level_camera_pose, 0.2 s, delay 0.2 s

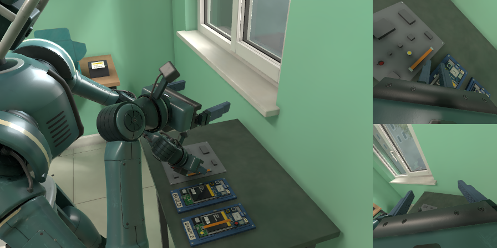R 23 287 574, 64 16 75, 74 12 -66, 110. L 29 700 828, 53 74 40, 73 -16 -67, 21. Base. Camera 757, -1 53 85, 100 3 0
R506572394564516575574512434110 L507675457553574540573484433021 B500500500

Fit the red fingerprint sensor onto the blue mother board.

L499675463529587541594482472021
